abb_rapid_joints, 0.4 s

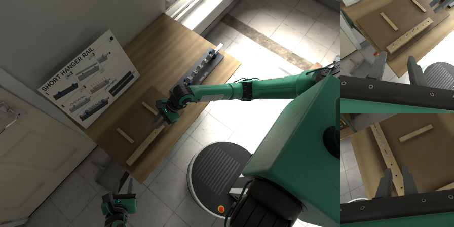R joints 30 5 -49 101 -139 72 -17, 521 152 114, 19 68 -71, 96 -27 -1, 20. L joints -21 46 32 122 -93 77 -40, 439 425 198, 49 -54 -68, -74 -67 0, 40. Torso joints 723. Base. Camera 297 324 1006, 22 -27 -94, -77 -63 0
T_ROB_R: MoveAbsJ [29.9,5.1,-48.7,100.6,-138.6,72.2,-16.9], vmax, fine, tool0;
T_ROB_R: g_MoveTo 19.8;
T_ROB_L: MoveAbsJ [-21.1,46.4,32.4,122.3,-93.0,76.9,-40.5], vmax, fine, tool0;
T_ROB_L: g_MoveTo 40.0;
Set_torso [722.7];
Set_base [0.0,0.0,0.0];

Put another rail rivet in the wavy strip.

T_ROB_R: MoveAbsJ [30.7,-3.6,-52.9,89.8,-143.4,67.3,-17.0], vmax, fine, tool0;
T_ROB_L: MoveAbsJ [-21.1,46.4,32.4,122.4,-93.1,76.9,-40.4], vmax, fine, tool0;
